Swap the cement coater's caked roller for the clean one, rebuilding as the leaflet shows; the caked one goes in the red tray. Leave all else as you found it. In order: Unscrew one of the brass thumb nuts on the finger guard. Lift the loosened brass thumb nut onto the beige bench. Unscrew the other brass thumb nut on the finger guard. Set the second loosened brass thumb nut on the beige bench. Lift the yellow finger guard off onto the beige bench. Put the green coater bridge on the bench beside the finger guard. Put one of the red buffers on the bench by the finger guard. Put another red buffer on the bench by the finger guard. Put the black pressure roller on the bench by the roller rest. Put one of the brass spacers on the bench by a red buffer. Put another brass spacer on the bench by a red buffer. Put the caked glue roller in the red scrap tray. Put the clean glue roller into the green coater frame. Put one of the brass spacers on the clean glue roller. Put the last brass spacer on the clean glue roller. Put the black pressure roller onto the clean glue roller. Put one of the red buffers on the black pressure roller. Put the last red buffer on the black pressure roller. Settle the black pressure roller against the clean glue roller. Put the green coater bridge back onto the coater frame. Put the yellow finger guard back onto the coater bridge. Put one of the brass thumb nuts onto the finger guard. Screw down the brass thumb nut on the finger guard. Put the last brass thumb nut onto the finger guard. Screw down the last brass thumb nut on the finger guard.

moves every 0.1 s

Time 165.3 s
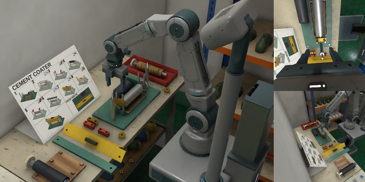C538 R471750581500600500583500444068e535647539

R459489483
R454499480
R454507480
R461519483
R469529487
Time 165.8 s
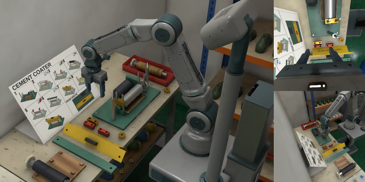C538 R447753571500600500583500444068e521653541

R480540492501500501500e474516510
R488547495
R496549498
R499545499
R501534500
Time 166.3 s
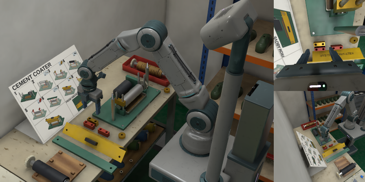C538 R442774569500600501583501444068e509662546

R500523501
R500511500
R500504500
hold
hold
hold
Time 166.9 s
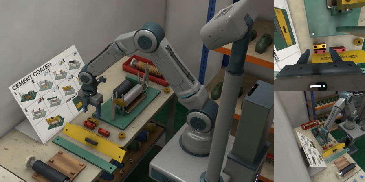C538 R442781569500600501583501444068e506664547

hold
hold
R500509500
R500519500499499500500
R500526500
R500527501
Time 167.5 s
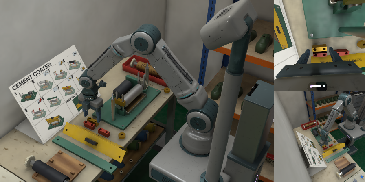C538 R442789570500600500583500445068e503667548

R501522500
R500516500
R500508500
hold
hold
R500499500500500500483
